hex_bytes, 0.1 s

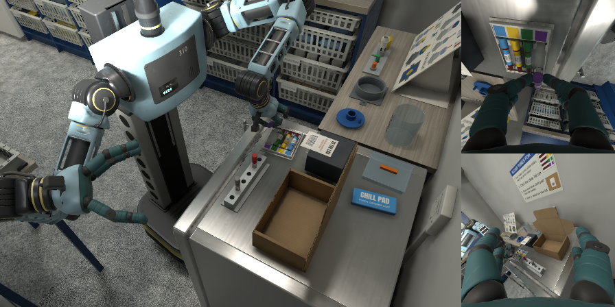R -194 491 353, 97 12 21, 14 42 -90, 112, tips 19 -66 131, 19 66 131, -19 66 131, -19 -66 131. L 93 768 787, 30 90 33, -91 16 39, 10, tips 19 13 131, 19 -14 132, -19 -42 131, -19 42 131. Base. Camera 855, -4 76 64, 100 5 0

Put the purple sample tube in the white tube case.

80080080080080080000080080080080080080080080080080080080085F8088537F67E6809FFF800800800800800800800800800800800800800800800
